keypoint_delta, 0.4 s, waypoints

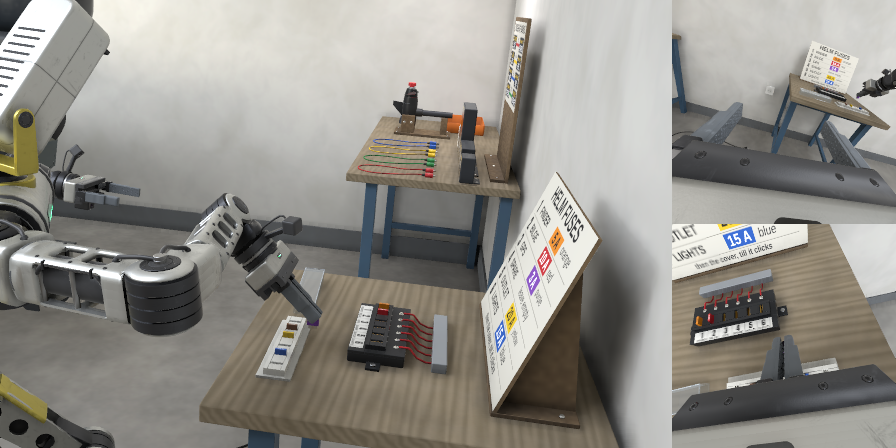R -3 487 1073, 71 70 -10, -14 0 -99, 4. L -457 467 1608, 99 7 -14, -13 -8 -99, 110. Base. Camera 572, 2 30 95, 100 -7 0

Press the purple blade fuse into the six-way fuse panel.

R588505580501499495502499504 L500500500 B500500500
